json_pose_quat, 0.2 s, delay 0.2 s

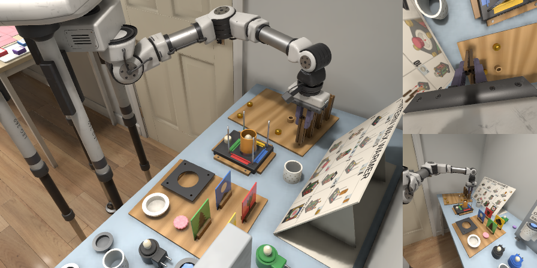R 815 -83 109, 0 0 -100, -80 60 0, 19. Base. Camera 647 -860 754, -15 73 -66, 99 13 -8
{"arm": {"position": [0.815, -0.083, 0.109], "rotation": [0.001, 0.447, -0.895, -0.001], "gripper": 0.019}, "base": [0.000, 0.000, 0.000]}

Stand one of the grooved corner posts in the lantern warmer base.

{"arm": {"position": [0.773, -0.094, 0.191], "rotation": [0.000, 0.456, -0.890, 0.000], "gripper": 0.000}}
